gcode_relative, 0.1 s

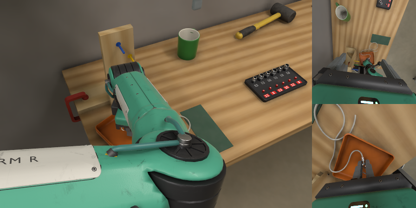R 520 11 31, 0 0 -100, -60 -80 0, 11. L 705 89 375, 0 0 -100, 0 -100 0, 110. Camera 371 -422 681, 30 57 -76, 89 -45 2

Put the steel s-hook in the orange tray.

T1 G91 G1 X-0.5 Y0.4 Z-1.1 A0.0 B0.0 C0.0 S0.0
